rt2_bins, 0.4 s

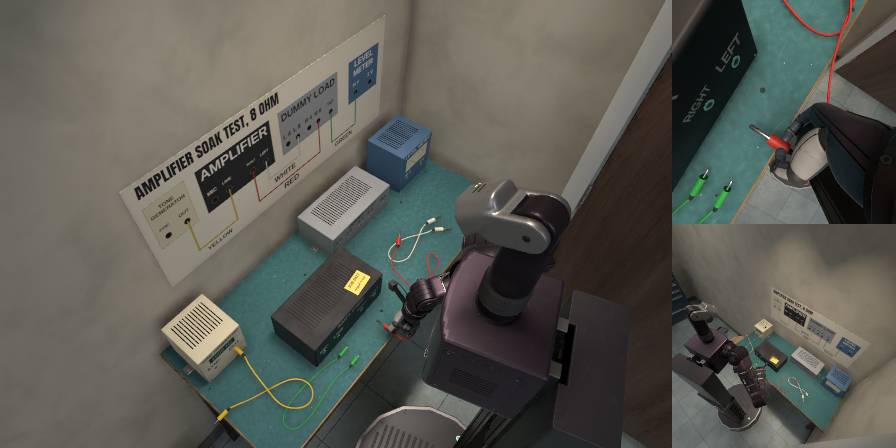R 235 -185 37, 40 61 -68, -20 -66 -72, 4, tips 15 27 90, 15 49 92, 5 38 53, -9 36 47, -18 36 43. Base. Camera 117 391 1234, 27 -56 -78, -91 -41 -2

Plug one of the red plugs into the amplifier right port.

0 136 126 129 128 127 129 255 128 128 128 128 128 128 128 128 128 128 128 128 128 128 128 128 128 128
